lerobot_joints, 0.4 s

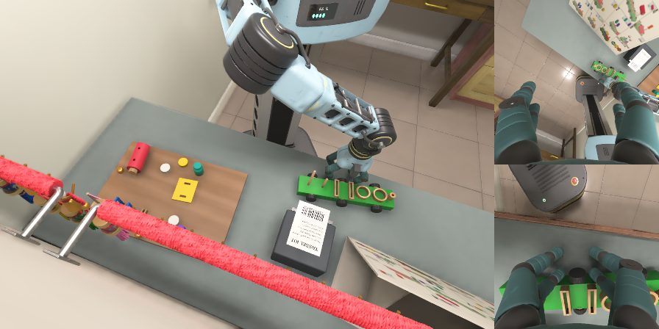R joints 96 9 -124 93 99 -55 15, 407 -5 799, -5 3 -100, 45 89 0, 34, tips 19 -25 131, 19 25 131, -19 27 131, -19 -26 131. L joints 140 12 -139 41 -35 108 -73, 539 207 1261, 0 0 -100, 0 -100 0, 112, tips 19 66 131, 19 -66 131, -19 -66 131, -19 66 131. Torso joints 684. Base. Camera 694 -369 1463, -49 14 -86, 23 97 3
{"right_j1.pos": 96.3, "right_j2.pos": 9.4, "right_j3.pos": -124.5, "right_j4.pos": 93.3, "right_j5.pos": 98.7, "right_j6.pos": -55.3, "right_j7.pos": 15.0, "right_grip.pos": 30, "right_thumb_x.pos": 18.6, "right_thumb_y.pos": -25.2, "right_thumb_z.pos": 130.9, "right_index_x.pos": 18.6, "right_index_y.pos": 24.8, "right_index_z.pos": 131.1, "right_middle_x.pos": -18.6, "right_middle_y.pos": 26.6, "right_middle_z.pos": 130.8, "right_ring_x.pos": -18.6, "right_ring_y.pos": -25.6, "right_ring_z.pos": 131.0, "left_j1.pos": 140.0, "left_j2.pos": 11.6, "left_j3.pos": -138.7, "left_j4.pos": 41.4, "left_j5.pos": -34.7, "left_j6.pos": 108.0, "left_j7.pos": -73.1, "left_grip.pos": 100, "left_thumb_x.pos": 18.6, "left_thumb_y.pos": 66.1, "left_thumb_z.pos": 131.0, "left_index_x.pos": 18.6, "left_index_y.pos": -66.1, "left_index_z.pos": 131.0, "left_middle_x.pos": -18.6, "left_middle_y.pos": -66.1, "left_middle_z.pos": 131.0, "left_ring_x.pos": -18.6, "left_ring_y.pos": 66.1, "left_ring_z.pos": 131.0, "t1.pos": 684.4, "forward.pos": 0.0, "left.pos": 0.0, "turn_left.pos": 0.0}

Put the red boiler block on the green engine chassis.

{"right_j1.pos": 98.9, "right_j2.pos": 10.2, "right_j3.pos": -123.1, "right_j4.pos": 97.0, "right_j5.pos": 99.4, "right_j6.pos": -56.7, "right_j7.pos": 17.2, "right_grip.pos": 33, "right_thumb_x.pos": 18.6, "right_thumb_y.pos": -27.2, "right_thumb_z.pos": 130.9, "right_index_x.pos": 18.6, "right_index_y.pos": 27.3, "right_index_z.pos": 131.0, "right_middle_x.pos": -18.6, "right_middle_y.pos": 27.3, "right_middle_z.pos": 130.8, "right_ring_x.pos": -18.6, "right_ring_y.pos": -26.0, "right_ring_z.pos": 131.1, "left_j1.pos": 140.1, "left_j2.pos": 11.7, "left_j3.pos": -138.7, "left_j4.pos": 41.6, "left_j5.pos": -34.7, "left_j6.pos": 108.0, "left_j7.pos": -73.0, "left_grip.pos": 100, "left_thumb_x.pos": 18.6, "left_thumb_y.pos": 66.1, "left_thumb_z.pos": 131.0, "left_index_x.pos": 18.6, "left_index_y.pos": -66.1, "left_index_z.pos": 131.0, "left_middle_x.pos": -18.6, "left_middle_y.pos": -66.1, "left_middle_z.pos": 131.0, "left_ring_x.pos": -18.6, "left_ring_y.pos": 66.1, "left_ring_z.pos": 131.0, "t1.pos": 684.5, "forward.pos": -0.1, "left.pos": 0.1, "turn_left.pos": 0.0}
